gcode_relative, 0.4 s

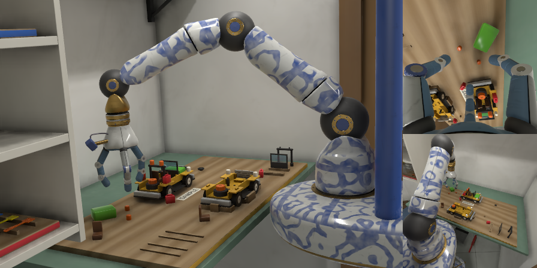R 577 190 106, -2 0 -100, 72 -70 -1, 81, tips 0 -49 147, 42 24 146, -42 24 146. Base. Camera -203 1212 471, 46 -86 -20, -89 -46 -6

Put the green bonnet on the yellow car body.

G91 G1 X28.5 Y38.8 Z-33.8 A-0.2 B-0.1 C6.2 S80.9
